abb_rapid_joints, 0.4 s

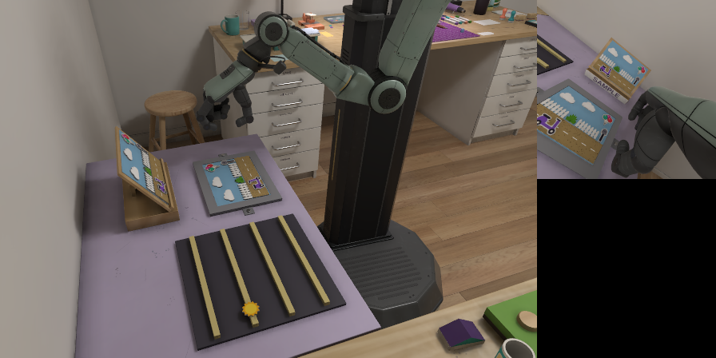R joints 98 9 117 8 -89 -10, 53 -519 90, 1 -2 -100, 7 -100 2, 29, tips 22 23 128, 22 89 130, 8 52 89, -13 48 80. Torso joints 655. Base. Camera 940 -638 577, -78 20 -59, 25 97 -1
MoveAbsJ [98.2,8.8,117.3,7.8,-88.9,-9.9], vmax, fine, tool0;
g_MoveTo 28.7;
Set_thumb [21.8,23.0,128.5];
Set_index [21.9,89.2,130.4];
Set_middle [7.9,52.4,89.1];
Set_ring [-13.2,48.1,79.6];
Set_torso [654.6];
Set_base [0.0,0.0,0.0];

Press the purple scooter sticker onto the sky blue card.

MoveAbsJ [99.5,10.0,116.9,8.3,-90.5,-11.0], vmax, fine, tool0;
g_MoveTo 29.1;
Set_thumb [22.1,23.1,129.1];
Set_index [21.4,89.0,130.3];
Set_middle [8.0,52.5,88.9];
Set_ring [-13.3,48.2,78.8];
